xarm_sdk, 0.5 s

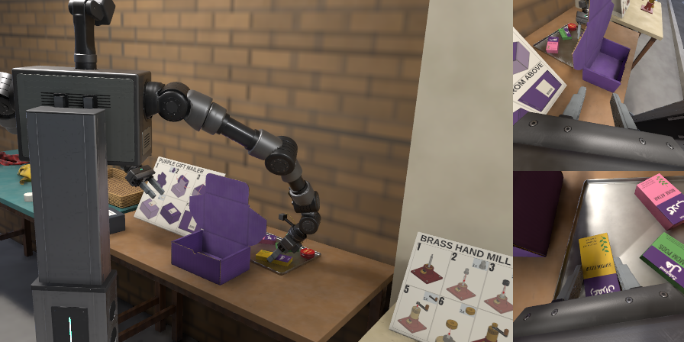R 264 -605 23, 25 57 -78, 92 -40 0, 54. L 343 -148 226, -33 -72 -61, -91 41 0, 45. Base. Camera -1390 -499 787, 97 -1 -25, 0 -100 5
right.set_servo_cartesian([264.4, -605.0, 22.7, 179.8, -38.7, 66.4])
right.set_gripper_position(419)
left.set_servo_cartesian([342.6, -148.4, 225.7, 179.8, -52.3, -114.4])
left.set_gripper_position(349)
base.move(0.0, 0.0, 0.0)

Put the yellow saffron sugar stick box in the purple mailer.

right.set_servo_cartesian([202.2, -619.1, 64.4, 180.2, -38.9, 58.0])
right.set_gripper_position(343)
left.set_servo_cartesian([342.7, -148.5, 225.8, 179.9, -52.3, -114.4])
